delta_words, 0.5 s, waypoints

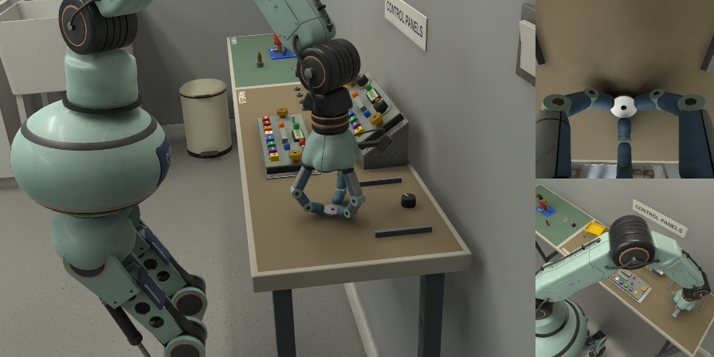R 73 537 976, 0 100 -1, -39 -1 -92, 29, tips 0 -23 132, 19 11 132, -20 11 132. Base. Camera 542, -3 43 90, 100 7 0

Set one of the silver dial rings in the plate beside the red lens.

R up 15 close 15t500506497i493496495m507496496 B500500500
